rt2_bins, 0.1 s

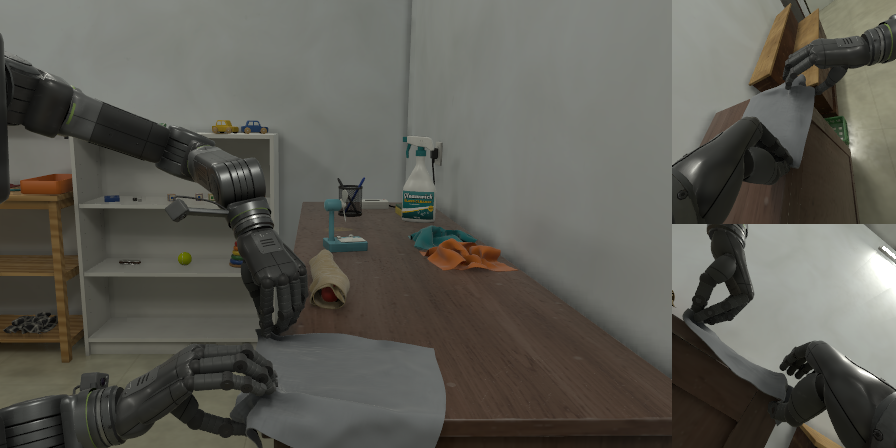R 450 -100 800, 90 13 -42, 42 6 91, 49, tips 15 15 124, 21 79 125, 4 79 125, -12 80 121, -27 82 109. L 451 65 821, 4 2 -100, -53 85 0, 0, tips 9 -42 124, 18 -48 125, 3 -49 126, -12 -47 122, -28 -49 109. Base. Camera 519 -664 1108, 4 98 -18, 100 -3 1

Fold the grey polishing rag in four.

0 127 125 131 128 128 128 123 128 128 128 128 128 128 128 128 128 128 128 128 128 128 128 128 128 128 128 128 128 255 128 128 128 128 128 128 128 128 128 128 128 128 128 128 128 128 128 128
